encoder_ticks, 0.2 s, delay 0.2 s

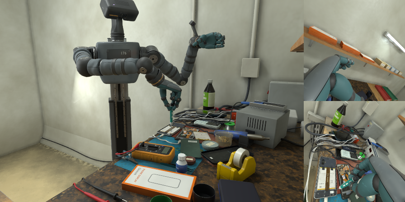R joints 79 -5 -82 60 109 -61 -50, 394 199 133, -5 12 -99, -26 96 13, 1, tips 15 38 124, 24 55 126, 6 53 125, -10 43 56, -22 42 51. L joints -27 47 86 132 88 -64 70, 322 388 411, 79 -56 -24, -61 -76 -23, 96, tips 15 12 123, 21 -106 124, 4 -106 125, -13 -107 122, -28 -104 102. Torso joints 691. Camera 1174 -46 342, -96 20 -22, 20 98 -1
2945,1992,1120,2728,3290,1352,1484,1,15,38,124,24,55,126,6,53,125,-10,43,56,-22,42,51,1738,2584,3029,3547,3045,1324,2840,96,15,12,123,21,-106,124,4,-106,125,-13,-107,122,-28,-104,102,691

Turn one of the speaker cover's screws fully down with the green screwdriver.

2976,1837,1129,2401,3413,1139,1143,0,17,52,119,22,47,122,5,47,122,-10,43,56,-22,42,51,1738,2591,3034,3545,3046,1321,2846,96,15,12,123,21,-106,124,4,-106,125,-13,-107,122,-28,-104,102,688
